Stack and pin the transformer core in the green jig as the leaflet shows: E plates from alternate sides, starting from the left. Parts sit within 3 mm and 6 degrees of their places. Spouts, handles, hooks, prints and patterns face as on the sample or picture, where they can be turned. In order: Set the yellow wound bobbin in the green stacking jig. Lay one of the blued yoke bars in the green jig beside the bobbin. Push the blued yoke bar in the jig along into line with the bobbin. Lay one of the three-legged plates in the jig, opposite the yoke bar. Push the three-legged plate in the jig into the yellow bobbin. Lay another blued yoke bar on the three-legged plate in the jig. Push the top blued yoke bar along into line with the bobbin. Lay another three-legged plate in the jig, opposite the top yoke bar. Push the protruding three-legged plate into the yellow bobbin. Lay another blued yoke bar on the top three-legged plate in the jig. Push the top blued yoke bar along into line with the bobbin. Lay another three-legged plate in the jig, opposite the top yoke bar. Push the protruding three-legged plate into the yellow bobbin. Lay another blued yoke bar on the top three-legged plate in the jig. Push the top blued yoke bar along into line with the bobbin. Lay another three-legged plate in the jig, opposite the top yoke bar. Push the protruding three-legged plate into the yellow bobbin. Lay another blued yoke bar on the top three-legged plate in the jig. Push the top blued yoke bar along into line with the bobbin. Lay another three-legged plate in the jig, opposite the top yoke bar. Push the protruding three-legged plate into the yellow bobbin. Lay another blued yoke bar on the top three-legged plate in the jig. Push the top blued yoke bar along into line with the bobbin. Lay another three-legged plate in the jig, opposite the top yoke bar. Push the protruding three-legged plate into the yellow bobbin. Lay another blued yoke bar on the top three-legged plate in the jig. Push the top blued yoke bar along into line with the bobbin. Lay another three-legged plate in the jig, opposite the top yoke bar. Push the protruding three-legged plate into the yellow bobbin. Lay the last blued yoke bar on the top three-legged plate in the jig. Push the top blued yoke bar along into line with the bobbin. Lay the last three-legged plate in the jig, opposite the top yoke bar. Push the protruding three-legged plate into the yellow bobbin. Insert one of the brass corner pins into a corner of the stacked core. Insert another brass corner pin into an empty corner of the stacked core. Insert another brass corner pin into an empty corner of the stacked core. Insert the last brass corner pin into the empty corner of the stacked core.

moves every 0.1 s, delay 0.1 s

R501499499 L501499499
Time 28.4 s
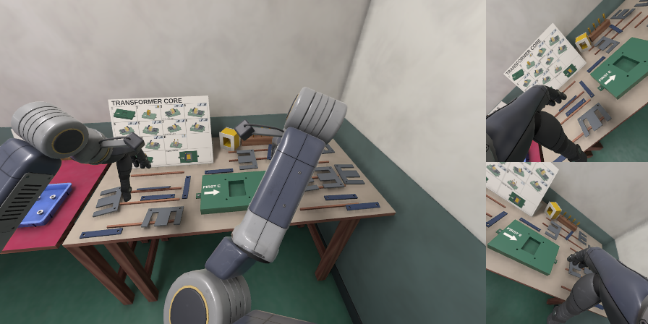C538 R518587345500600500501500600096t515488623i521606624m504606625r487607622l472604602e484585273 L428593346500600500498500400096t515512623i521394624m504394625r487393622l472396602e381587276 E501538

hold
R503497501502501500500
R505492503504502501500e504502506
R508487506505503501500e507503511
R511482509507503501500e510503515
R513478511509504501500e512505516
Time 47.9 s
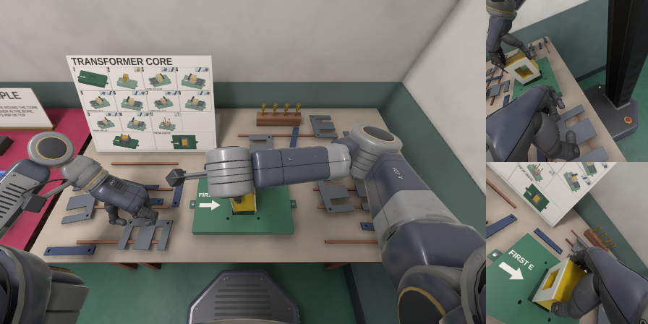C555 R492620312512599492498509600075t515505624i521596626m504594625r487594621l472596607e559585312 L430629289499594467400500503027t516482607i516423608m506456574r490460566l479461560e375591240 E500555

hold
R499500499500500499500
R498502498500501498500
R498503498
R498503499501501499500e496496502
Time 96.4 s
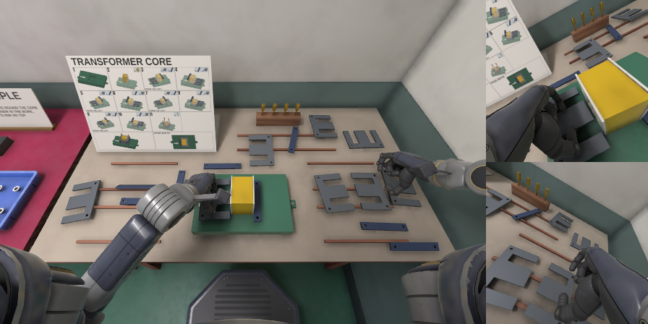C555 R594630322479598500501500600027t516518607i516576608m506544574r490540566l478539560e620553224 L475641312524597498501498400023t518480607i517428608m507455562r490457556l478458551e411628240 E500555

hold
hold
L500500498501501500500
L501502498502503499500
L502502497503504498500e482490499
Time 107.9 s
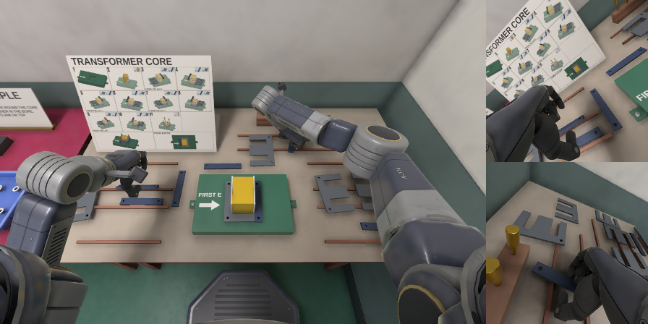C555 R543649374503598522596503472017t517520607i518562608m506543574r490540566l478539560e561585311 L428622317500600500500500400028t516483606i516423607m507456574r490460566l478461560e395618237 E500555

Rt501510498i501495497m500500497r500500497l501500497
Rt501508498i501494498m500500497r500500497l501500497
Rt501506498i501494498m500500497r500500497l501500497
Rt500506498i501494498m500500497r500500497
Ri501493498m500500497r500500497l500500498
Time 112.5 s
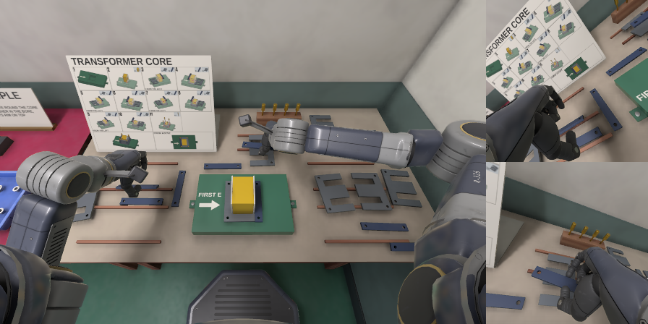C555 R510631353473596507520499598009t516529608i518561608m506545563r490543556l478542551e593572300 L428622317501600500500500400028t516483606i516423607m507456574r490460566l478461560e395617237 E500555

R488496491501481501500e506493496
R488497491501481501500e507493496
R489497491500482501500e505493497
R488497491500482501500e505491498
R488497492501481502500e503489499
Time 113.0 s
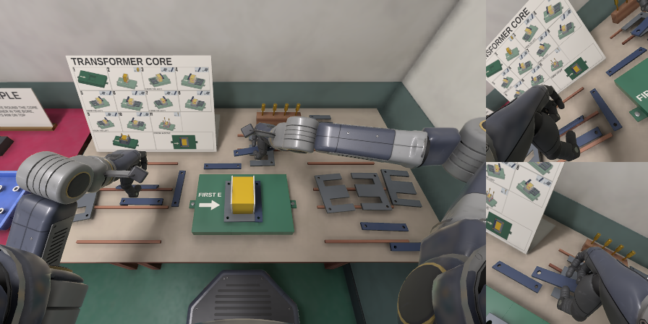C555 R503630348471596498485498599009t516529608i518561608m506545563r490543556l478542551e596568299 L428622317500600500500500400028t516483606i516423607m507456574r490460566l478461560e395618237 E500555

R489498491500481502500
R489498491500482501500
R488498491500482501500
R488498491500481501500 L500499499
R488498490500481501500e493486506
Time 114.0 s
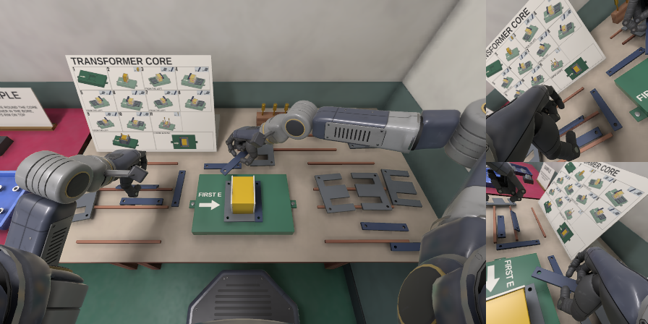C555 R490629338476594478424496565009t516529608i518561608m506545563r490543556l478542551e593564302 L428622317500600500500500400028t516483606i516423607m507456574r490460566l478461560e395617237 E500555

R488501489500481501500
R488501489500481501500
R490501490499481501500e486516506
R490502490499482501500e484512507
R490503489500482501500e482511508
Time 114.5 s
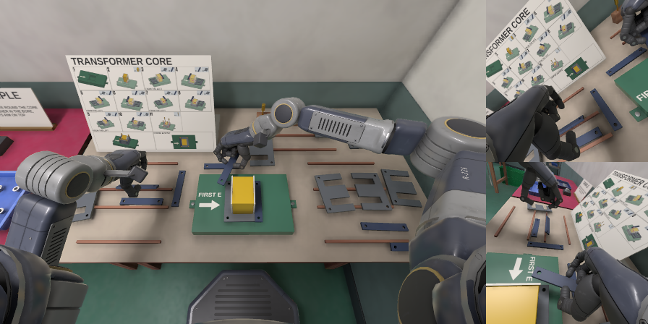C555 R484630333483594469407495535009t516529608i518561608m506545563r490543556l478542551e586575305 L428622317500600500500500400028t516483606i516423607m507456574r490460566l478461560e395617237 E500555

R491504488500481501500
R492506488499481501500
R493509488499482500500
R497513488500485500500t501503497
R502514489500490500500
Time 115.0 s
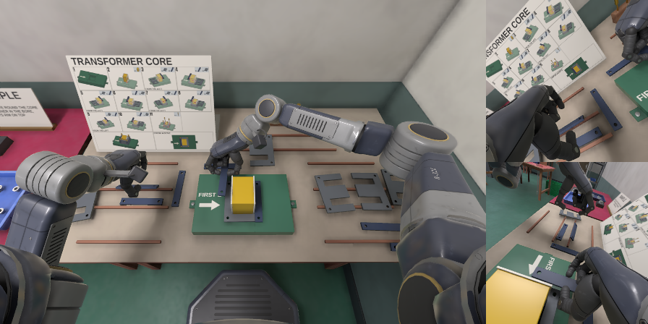C555 R481635326494593464400494502009t517529608i518561608m506545563r490543556l478542551e576581308 L428622317501600500500500400028t516483606i516423607m507456574r490460566l478461560e395617237 E500555

R503510493500495500500
hold
hold
hold
R502501500498500498500
R504503500495500496500
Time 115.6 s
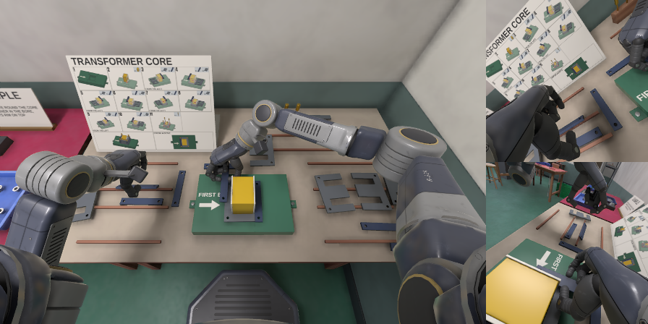C555 R481638325496593464400495498009t518529608i518561608m506545563r490543556l478542551e575583308 L428622317501600500500500400028t516483606i516423607m507456574r490460566l478461560e395617237 E500555

R505503500494500495500e492495505
R504503500495500496500
R504504500
R504504499499500499500
R503503499
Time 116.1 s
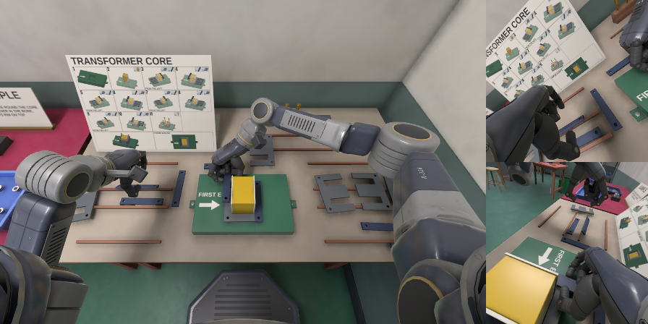C555 R484640325502590456400501498009t518529608i518561608m506545563r490543556l478542551e573582309 L428622317501600500500500400028t516483606i516423607m507456574r490460566l478461560e395617237 E500555

R501502499
hold
hold
R501500499t499502498i501493496
R501501499t499501499i500498499
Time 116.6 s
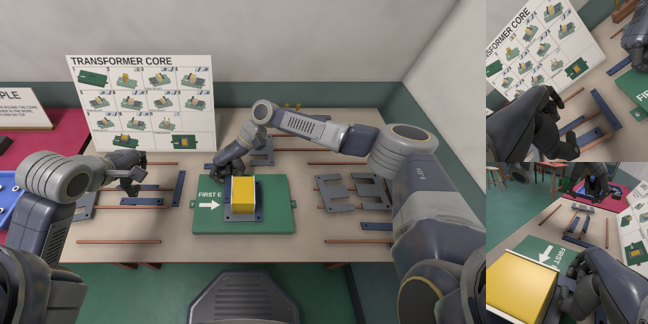C555 R484641325502590456400501498009t518529608i518561608m506545563r490543556l478542551e573582309 L428622317501600500500500400028t516483606i516423607m507456574r490460566l478461560e395617238 E500555

R501500499t500499500i500501500
Rt500497500i500502500
R501499499t500496500i500504500
R500498499t500495500i500506500m500500501
R500495499t499497500i499506500m500499505r500499502l500499501
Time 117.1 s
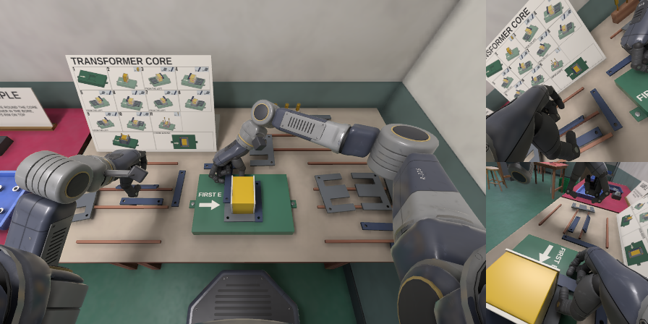C555 R484641325502590456400501498015t518525607i518565608m506545563r490543556l478542551e573582309 L428622317501600500500500400028t516483606i516423607m507456574r490460566l478461560e395617238 E500555

R500493500501499500500t499499499m500498507r500498506l501498505
R499494504505496501500t499501499m500499507r500499505l500499504
R496497509509494502500m500500506l501498504
R495499511510493502500i500500499r501498503l501498503
R495499511510492501500r500498504l501499503
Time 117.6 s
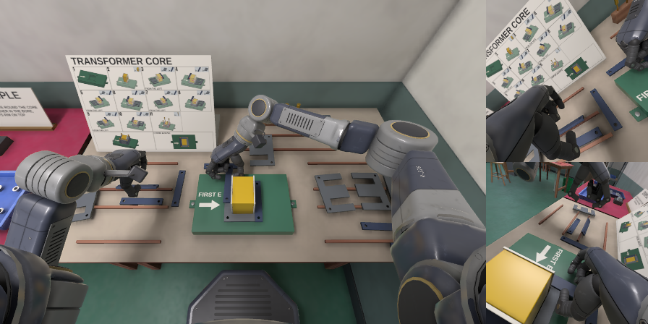C555 R482639329503594466400500490017t517525606i517569608m506543573r490541562l479539557e571581310 L428622317500600500500500400028t516483606i516423607m507456574r490460566l478461560e395617238 E500555

R495499511511492501500r500499503e490493505
R495499512510493502500e492493504
R494500519506495501500r500501501l500500501e485497504
R493501526r500501501e477499505
R494503522501500500500e479500504
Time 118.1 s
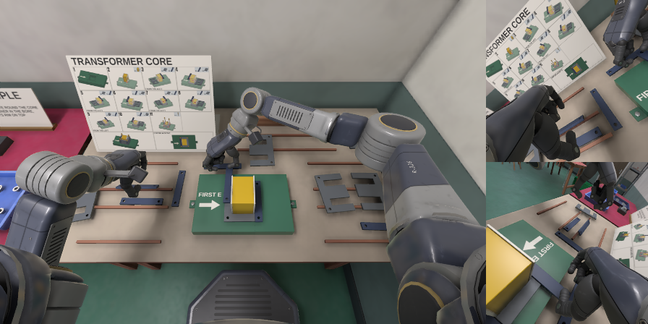C555 R479640339505598479402500480017t517525606i517569607m506543574r490540565l479538559e563578313 L428622317500600500500500400028t516483606i516423607m507456574r490460566l478461560e395617237 E500555

R496506513l500501501
R499508504
R501508498
R501505494
R501502489
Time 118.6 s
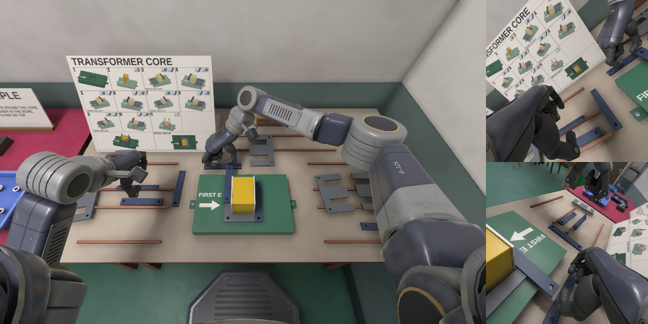C555 R478644342504598480402500480017t517525606i517569607m506543574r490540566l478539560e559580313 L428622317501600500500500400028t516483606i516423607m507456574r490460566l478461560e395617237 E500555

R501500484
R501499481
R501499480e512499498
R501499480e511499498
R501499483e510500497
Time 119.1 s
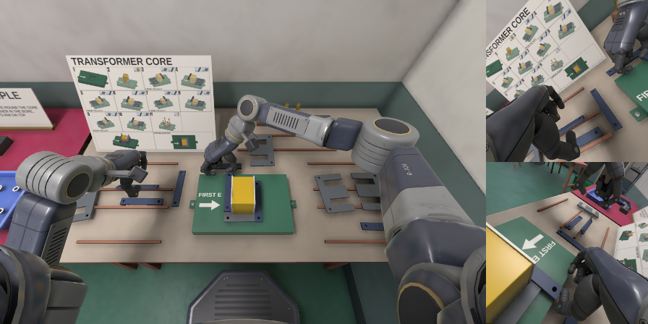C555 R478643333505598480402501480016t517525606i517569607m506543574r490540566l478539560e566580312 L428622317501600500500500400028t516483606i516423607m507456574r490460566l478461560e395617237 E500555

R501499486e506501498
R501500490e504500499
R501500493
R501499496
hold
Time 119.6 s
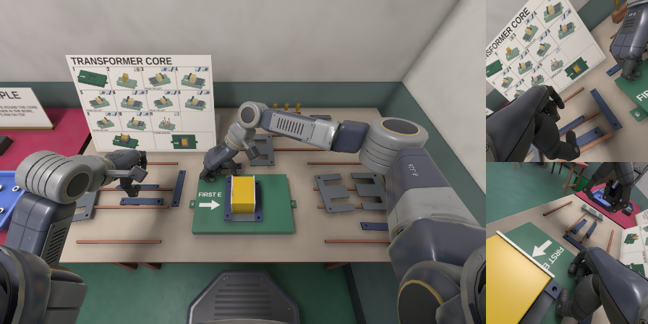C555 R478643328505598480402501480016t517525606i517569607m506543574r490540566l478539560e568580311 L428622317501600500500500400028t516483606i516423607m507456574r490460566l478461560e395617238 E500555

hold
hold
R509494504500504500500t500493500i499507500
R519489508500508500500t499492500
R530488507500512501500i499506500
R538490504500516500500t500498500e541493484
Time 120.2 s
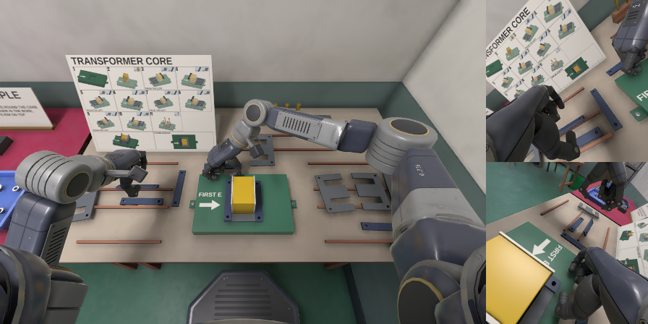C555 R483640330503598479401500488026t516518606i516575607m506543574r490540566l478539560e577579309 L428622317501600500500500400028t516483606i516423607m507456574r490460566l478461560e395617237 E500555

R542491501500518500500e545490479
R543493499500518500500e544490475
R543494498500518500500e542492471
R543494498500518500500e538493469
R543495497500518500500e536492466
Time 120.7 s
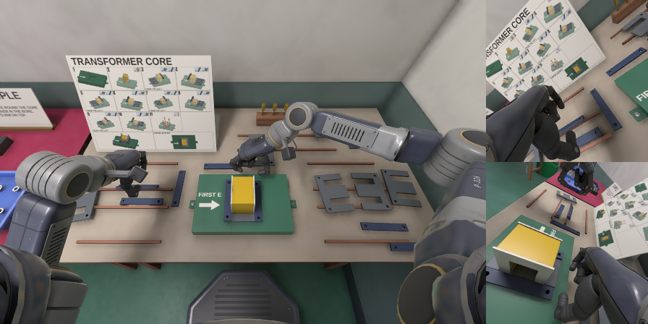C555 R506636331495598480402500522028t516517606i516577607m506543574r490540566l478539560e600574294 L428622317501600500500500400028t516483606i516423607m507456574r490460566l478461560e395617237 E500555

R543496496500518500500e532491465
R543496496500518499500
R542496496500519499500
R542497495500519500500e522490461
R542498495500518500500
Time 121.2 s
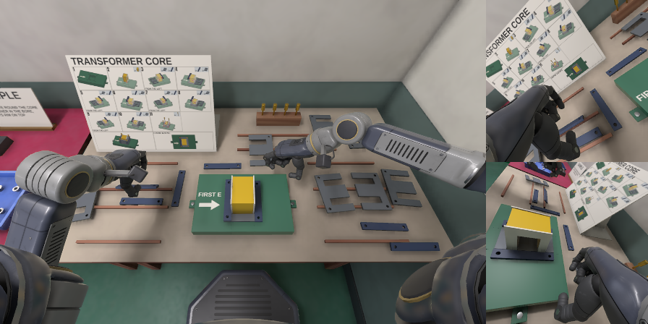C555 R529634329489598483416500555028t516517606i516577607m506543574r490540566l478539560e616569273 L428622317500600500500500400028t516483606i516423607m507456574r490460566l478461560e395617238 E500555

R542498495499518500500
R542498495499518500500e513491461
R542498495500518499500
R542499494500518499500
R542499494500518500500e505493462
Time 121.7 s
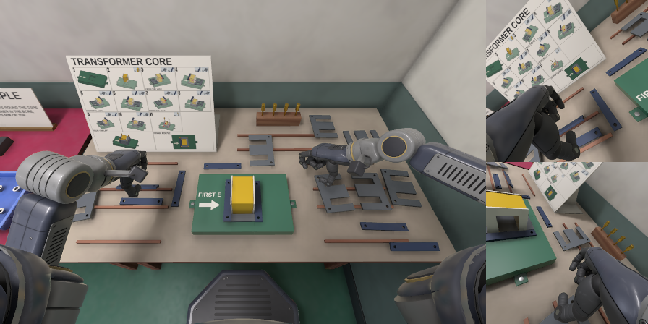C555 R552634327484598487440501580028t516517606i516577607m506543574r490540566l478539560e622565251 L428622318500600500500500400028t516483606i516423607m507456574r490460566l478461560e395617238 E500555

R542499494500518500500e503492464
R542501494500518499500e501493467
R542502494500518499500e499494470
R542502494500519500500e498493471
R542503493500519500500e497493474
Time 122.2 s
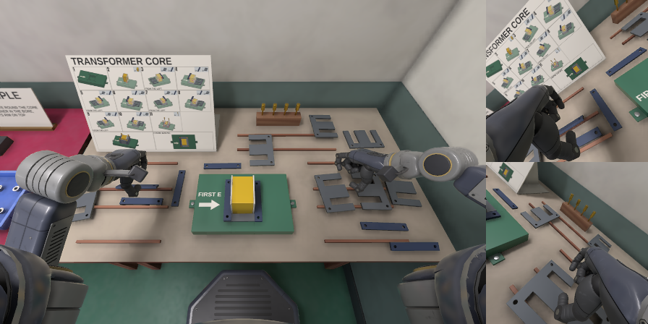C555 R575634324480598494471501596028t516517606i516577607m506543574r490540566l478539560e622562233 L428622318500600500500500400028t516483606i516423607m507456574r490460566l478461560e395617238 E500555

R541506493500517500500e496496480
R537508494500516500500e497498483
R528511495500513499500e498500488
R519512496500509499500
R509507499
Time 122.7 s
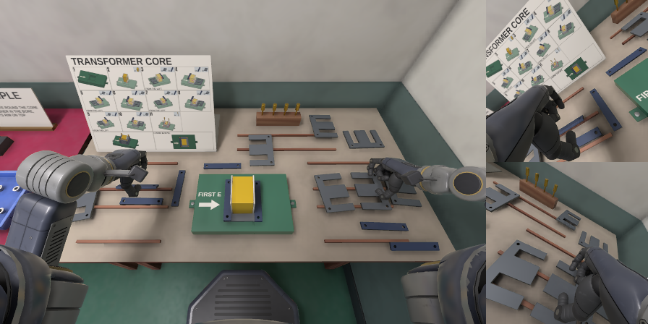C555 R593638322479598499500500600028t516517606i516577607m506543574r490540566l478539560e621561224 L428621318500600500500500400028t516483606i516423607m507456574r490460566l478461560e394617239 E500555

hold
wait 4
R499499499
hold
R499499499
hold
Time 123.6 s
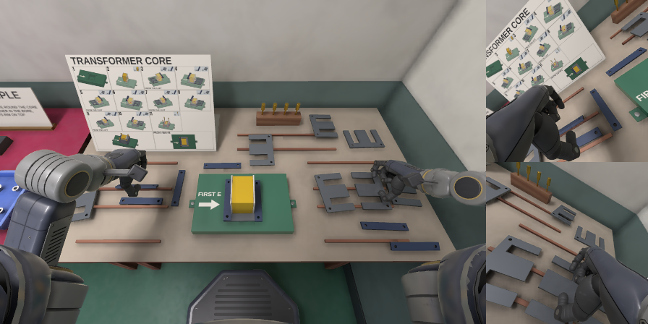C555 R595639322479598500502501600028t516517606i516577607m506543574r490540566l478539560e621561224 L428621318500600500500500400028t516483606i516423607m507456574r490460566l478461560e394617238 E500555

hold
R500508499
R500516499
R500518499
R499515499
R499509499
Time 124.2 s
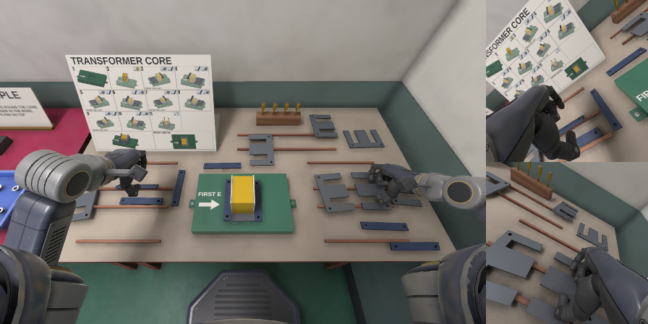C555 R595646322479598500502501600028t516517606i516577607m506543574r490540566l478539560e620566225 L428621318500600500500500400028t516483606i516423607m507456574r490460566l478461560e394617238 E500555

hold
hold
hold
Rt500505500i500495500
hold
Ri501495500
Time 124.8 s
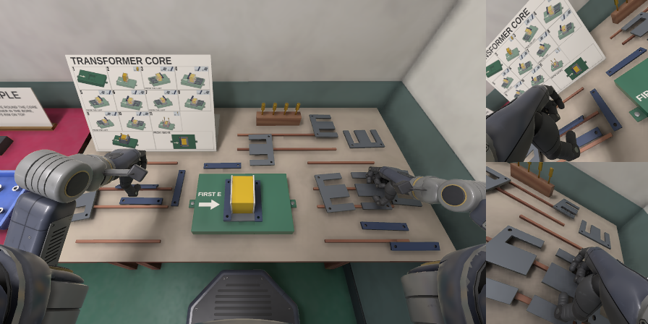C555 R595647322480598500502500600023t516521606i516574608m506543574r490540566l478539560e620567225 L428621318500600500500500400028t516483606i516423607m507456574r490460566l478461560e394617238 E500555

Rt500499500i500499500
Rt500503499i501495498m500500499r500500499l501500499
Rt501509497i502490496m500500497r500500497l501500497
Rt501513496i502486494
Rm500500497r500500497l501500497
Rt501515496i502485495m500500497r500500497
Ri503485494m500500497l500500498
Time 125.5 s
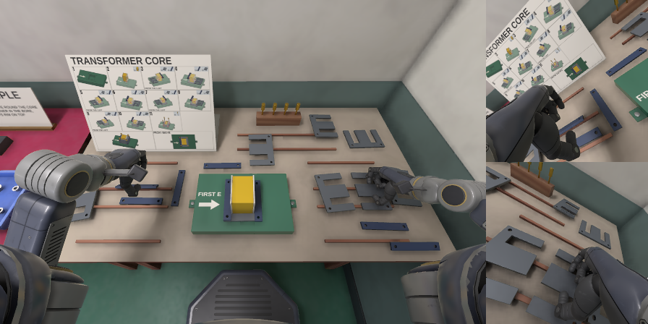C555 R595647322479598500502501600023t517520606i516573608m506543570r490540562l479539556e620567225 L428621318500600500500500400028t516483606i516423607m507456574r490460566l478461560e394617238 E500555

Rm500500497r500500497l500500498
Rt501515495m500500497l500500498
hold
Rm500500497r500501498l500501498
hold
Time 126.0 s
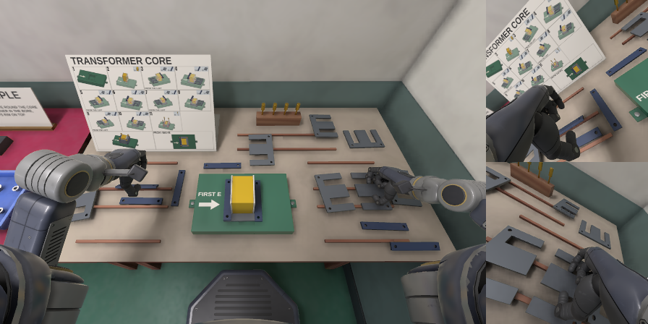C555 R595647322480598500502501600023t517520607i517573608m506543565r490540559l479540553e620567225 L428621318500600500500500400028t516483606i516423607m507456574r490460566l478461560e394617238 E500555

R500499500
R500497500m500501499r500501498l500501499
R500494499500501500500
R499490499
R499487499500500500500m500501499r499502499l500501499e501489499
R500486499 Le501498499
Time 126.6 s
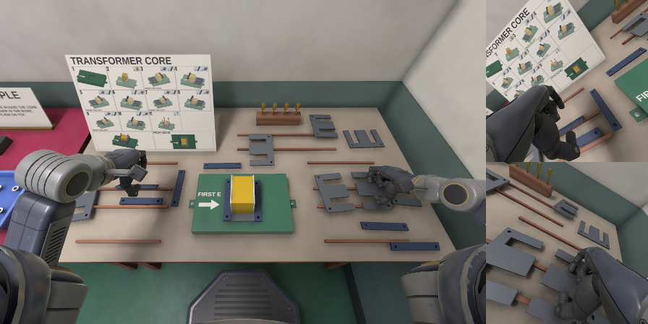C555 R594645321479598500502501600023t517520607i517573608m506544563r490542556l478541551e620564225 L428621318500600500500500400028t516483606i516423607m507456574r490460566l478461560e394617238 E500555

R500488500
R500492500
R499495499
hold
hold
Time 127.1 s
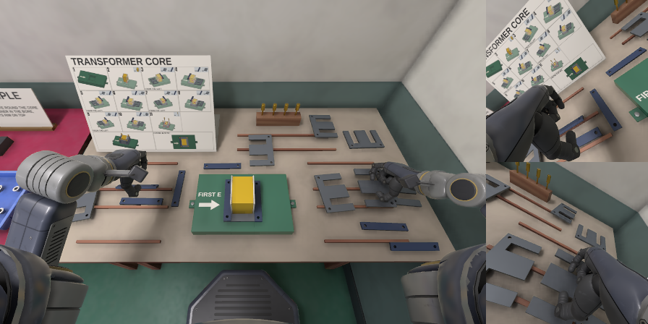C555 R595642322479598499502501600024t517520607i517573608m506545562r490543556l478542551e621562225 L428622318500600500500500400028t516483606i516423607m507456574r490460566l478461560e394617238 E500555

hold
R489494498
R475490496
R461490494
R452492493
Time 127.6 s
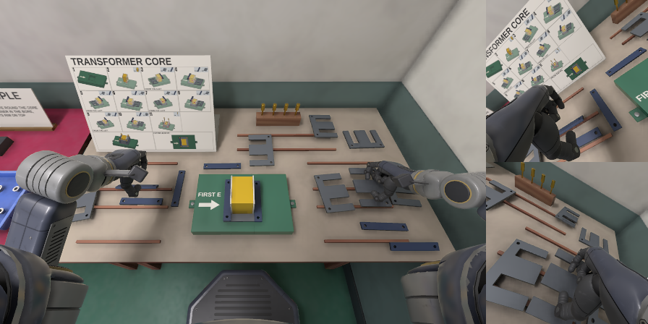C555 R585639320479598500502501600024t517520607i517573608m506545562r490543556l478542551e621559226 L428622318500600500500500400028t516483606i516423607m507456574r490460566l478461560e394617238 E500555

R447494492
R446494492500500500500
R445495493
R445496493
R446497493
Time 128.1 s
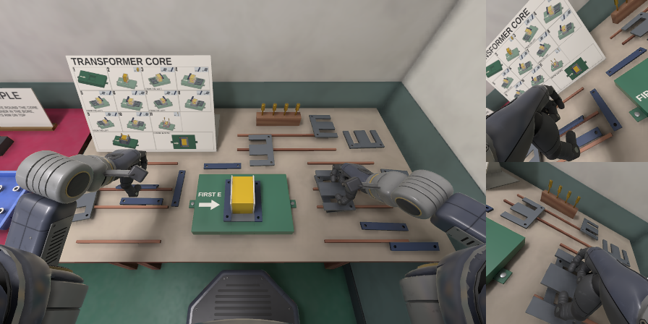C555 R556637317480598499502501600024t517520607i517573608m506545562r490543556l478542551e620577233 L428622318500600500500500400028t516483606i516423607m507456574r490460566l478461560e394617238 E500555

R446498492
R445499492
R446500492500499500500e477538551
R450501493e473534548
R456502494e469530542
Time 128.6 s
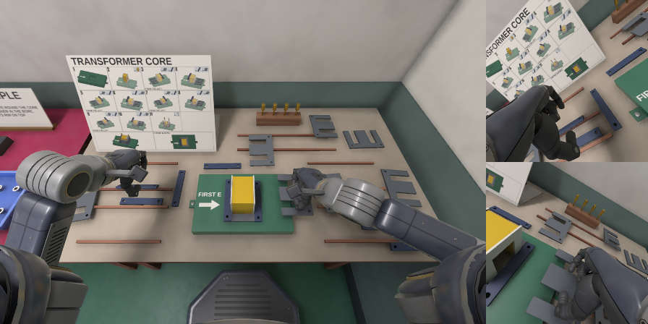C555 R527637313480598499501501600024t517520607i517573608m506545562r490543556l478542551e610599257 L428622318500600500500500400028t516483606i516423607m507456574r490460566l478461560e394617238 E500555

R466504495e472523531
R476505496
R487502497
hold
hold
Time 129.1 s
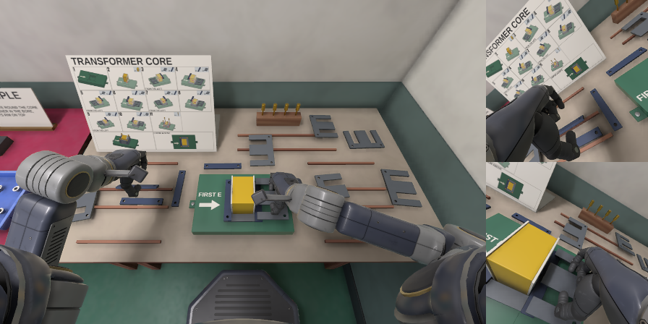C555 R516639311480598499501501600024t517520607i517573608m506545562r490543556l478542551e601607267 L428622317500600500500500400028t516483606i516423607m507456574r490460566l478461560e395617238 E500555

hold
hold
R500499499500500499500
R499500499
R498502499
R497503499500501499500
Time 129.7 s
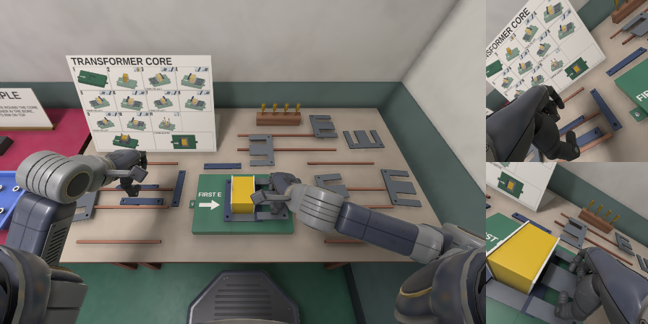C555 R516639312481598499501501600024t517520607i517573608m506545562r490543556l478542551e600607267 L428622318500600500500500400028t516483606i516423607m507456574r490460566l478461560e395617238 E500555

R497501499
R497499499
R497498499
R497499499
R498499499
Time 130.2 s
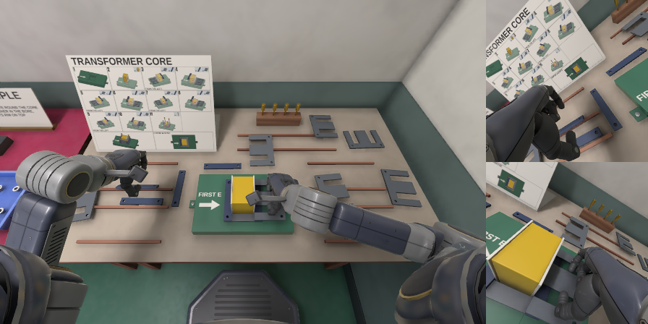C555 R514640311481598499502501600024t517520607i517573608m506545562r490543556l478542551e598609269 L428622318500600500500500400028t516483606i516423607m507456574r490460566l478461560e395617238 E500555

R497499499
R496498499
R495499499
R494499499
R495499499
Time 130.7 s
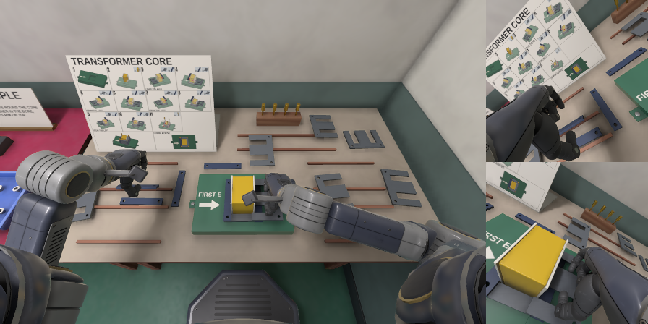C555 R511640311481598499502501600024t517520607i517573608m506545562r490543556l478542551e595611271 L428622318500600500500500400028t516483606i516423607m507456574r490460566l478461560e395617238 E500555

R495498499
R495498500
R494499499
R494499499
R495499499
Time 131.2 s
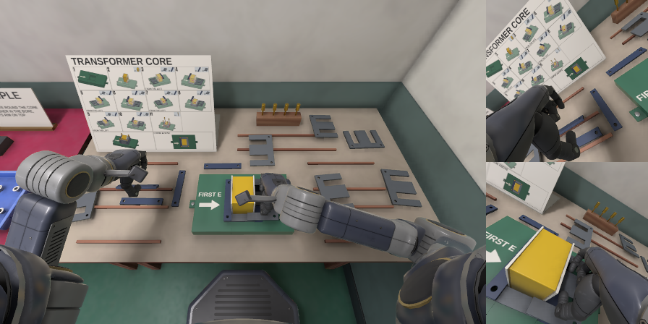C555 R508640311481598499502501600024t517520607i518573608m506545562r490543556l478542551e592612273 L428622318500600500500500400028t516483606i516423607m507456574r490460566l478461560e395617238 E500555

R496499499
R497500499
hold
hold
Rt502515494i501485494
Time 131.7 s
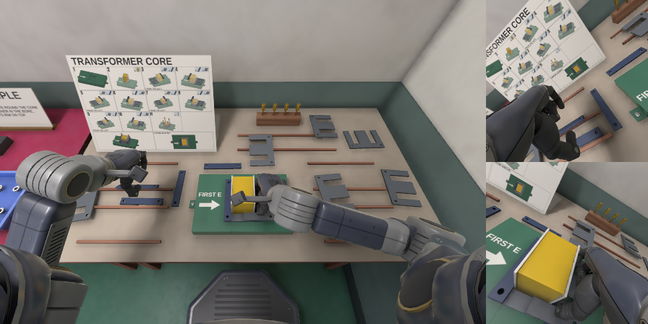C555 R507641312481598499502501600024t517520607i518573608m506545562r490543556l478542551e590613273 L428622318500600500500500400028t516483606i516423607m507456574r490460566l478461560e395617238 E500555

hold
hold
R501500500
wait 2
R501501500t501510497i501490497
R501502500t500502499i500497499
Rt500499500i500501500
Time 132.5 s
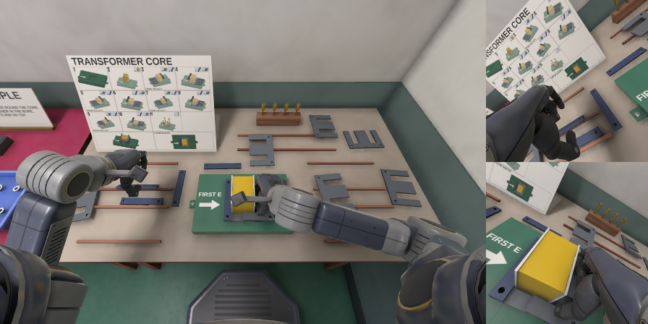C555 R507641312481598499502501600024t517520607i516573608m506545562r490543556l478542551e591613273 L428622318500600500500500400028t516483606i516423607m507456574r490460566l478461560e395617238 E500555

R501501500t500497500i500503500
R501499499t498496500i499504500
R500498499t499497500m500499502r500499501l500499501
R500495498t500499500m500499506r500499502l501498504
R502494499r500498506l500499503
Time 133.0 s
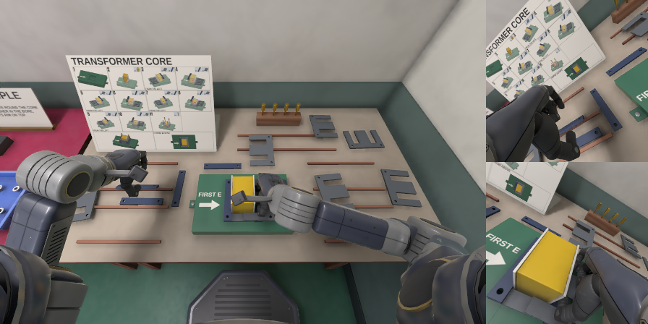C555 R507640312481598499502501600029t516516607i516577608m506544565r490542557l478541552e590613273 L428622318500600500500500400028t516483606i516423607m507456574r490460566l478461560e395617238 E500555

R512496499501498501500t500501500m500500506r500499504l501498505
R523499500501497502500m500500506r500499507l500500503e530483481
R528500499r500499505l500500503e533480477
R526501498m500500503r500499503l500500502e527482477
R519504499r500500502e519487482
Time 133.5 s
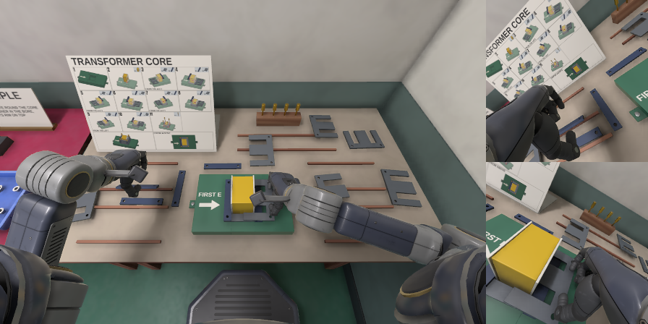C555 R517640312479598500499500600028t516517607i516577608m506544573r490540565l478540558e603606264 L428622318500600500500500400028t516483606i516423607m507456574r490460566l478461560e395617238 E500555

R512507499l501500501
R505509499l501500501
R500509499
R495505499l500499501
R490501499
